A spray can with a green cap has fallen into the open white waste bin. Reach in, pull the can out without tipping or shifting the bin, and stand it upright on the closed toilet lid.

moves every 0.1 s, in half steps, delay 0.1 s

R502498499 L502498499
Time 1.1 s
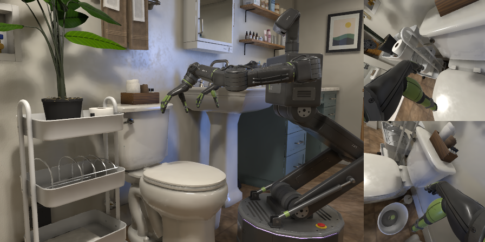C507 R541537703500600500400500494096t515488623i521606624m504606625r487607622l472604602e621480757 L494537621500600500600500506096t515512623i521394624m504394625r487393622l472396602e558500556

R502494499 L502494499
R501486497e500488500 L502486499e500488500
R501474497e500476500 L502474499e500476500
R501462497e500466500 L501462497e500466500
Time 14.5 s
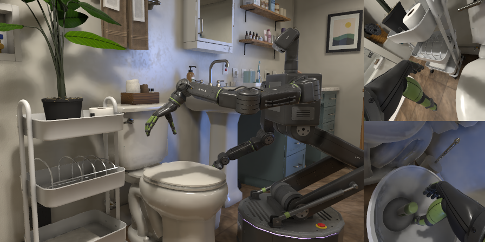C507 R542674709500600500402500519066t515506625i521588626m504588625r488588622l473590609e628586706 L480558577500600500598500517096t515512623i521394624m504394625r487393622l472396602e565520534

R502566499
R500554500
R501542502
R500528500
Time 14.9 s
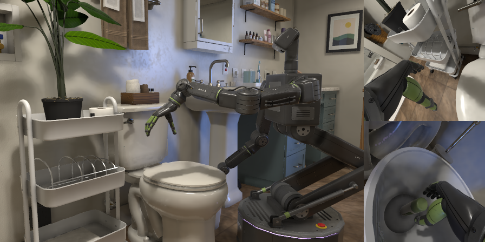C507 R542688709500600500402500519066t515506625i521588626m504588625r488588622l473590609e618587701 L480558577500600500598500517096t515512623i521394624m504394625r487393622l472396602e565520534

R501514502
hold
hold
hold
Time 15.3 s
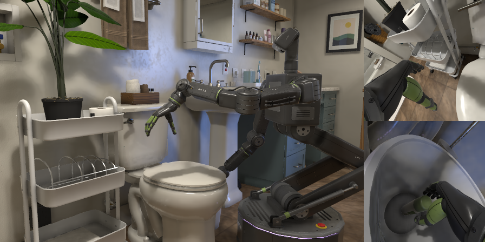C507 R542691709500600500402500519066t515506625i521588626m504588625r488588622l473590609e615586700 L480558577500600500598500517096t515512623i521394624m504394625r487393622l472396602e565520534

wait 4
Rt500505500i500496500m500495500r500495500l500496500
hold
Rm500495500r500495500l499496500
Rt500504500i500496500m500495500r500495500l499495500
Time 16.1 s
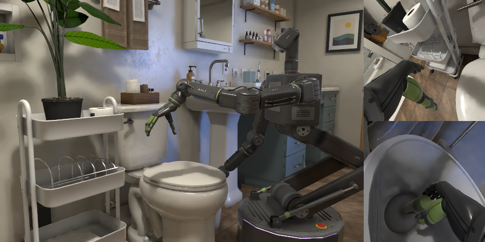C507 R542691709500600500402500519059t515510625i521584626m504583625r488584622l473586609e615586700 L480558577500600500598500517096t515512623i521394624m504394625r487393622l472396602e565520534

Rt500504500i500496500m500495500r500495500l500495500
Ri500496500m500495500r500495500l500495500
Rt500504500i500495500m500495500r500495500l500495500
Rt500504500i500495500m500495500r500495500l500495500
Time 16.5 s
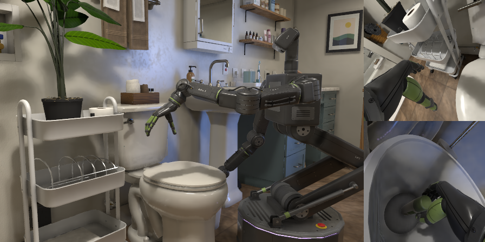C507 R542691709500600500402500519049t515515625i521579626m504577625r488577622l472580609e615586700 L480558577500600500598500517096t515512623i521394624m504394625r487393622l472396602e565520534

Rt500504500i500495500m500495500r500495500l500495500
Rt500504500i500494500m500495500r500495500l500495500
Rt500504500i500497500m500495500r500495500l500495500
Rt500505499i500497499m500499499r500496500l500496500
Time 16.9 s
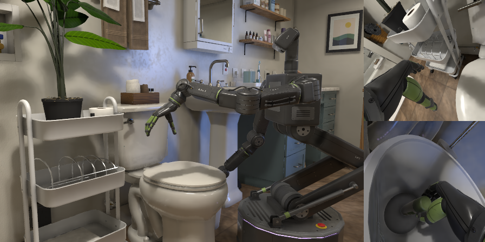C507 R542691709500600500402500519042t515517625i521575626m504572626r488571622l472573609e615586700 L480558577500600500598500517096t515512623i521394624m504394625r487393622l472396602e565520534

Rt501515497i500493498m500498499
Rt502525494i500488497m500495498
R500488500t502526494i499486497m500493498
R500472500t502525494i499484497m500491498r500498500l500498500
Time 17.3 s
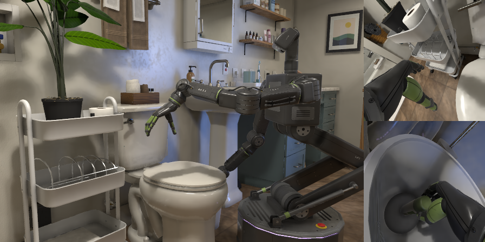C507 R542691709500600500402500519039t515520624i521575625m504573625r488569622l472571609e615586700 L480558577500600500598500517096t515512623i521394624m504394625r487393622l472396602e565520534

R498450501
R500430500
R501410497
R502396499
